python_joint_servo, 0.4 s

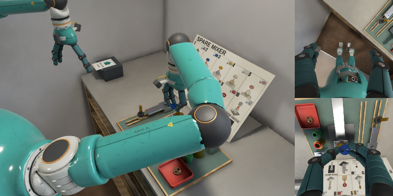R joints 123 90 -79 100 107 -96 -17, 501 -337 172, 0 0 -100, 56 83 0, 20, tips 0 -18 145, 12 18 146, -12 20 146. L joints 150 55 -84 96 -55 97 -15, 436 49 282, 0 0 -100, 0 -100 0, 126, tips 0 75 145, 12 -74 147, -12 -74 147. Torso joints 369. Base. Camera -107 -548 714, 69 37 -62, 45 -89 -3
right.servo_j([2.141, 1.572, -1.381, 1.745, 1.873, -1.684, -0.304])
right.gripper.move(0.020)
right.move_thumb(0.000, -0.018, 0.145)
right.move_index(0.012, 0.018, 0.146)
right.move_middle(-0.012, 0.020, 0.146)
left.servo_j([2.618, 0.955, -1.473, 1.679, -0.960, 1.685, -0.262])
left.gripper.move(0.126)
left.move_thumb(0.000, 0.075, 0.145)
left.move_index(0.012, -0.074, 0.147)
left.move_middle(-0.012, -0.074, 0.147)
torso.move(0.369)
base.move(0.000, 0.000, 0.000)

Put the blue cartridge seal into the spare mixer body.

right.servo_j([2.118, 1.584, -1.380, 1.710, 1.854, -1.681, -0.357])
right.gripper.move(0.005)
right.move_thumb(0.000, -0.006, 0.140)
right.move_index(0.012, 0.010, 0.144)
right.move_middle(-0.012, 0.010, 0.143)
